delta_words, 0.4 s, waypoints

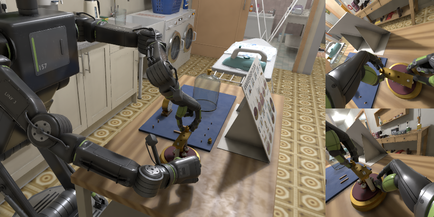R 111 552 679, 10 54 84, 98 -21 2, 0, tips 18 37 123, 16 57 126, 6 44 75, -10 40 66, -21 39 59. L 111 478 764, 0 100 -1, -94 0 -35, 19, tips 15 -30 124, 24 -64 125, 6 -64 125, -10 -40 66, -21 -39 58. Base. Camera 596, 3 47 88, 100 -6 0

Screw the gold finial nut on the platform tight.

R left 3 down 13 near 1 tipnear 1 tipleft 1 open 11t482487501i500500500m500500500r500501500l500500500 L left 2 down 2 near 1 ccw 27 close 1t500500500i500500500m500500500r500500500l500500500 B500500500
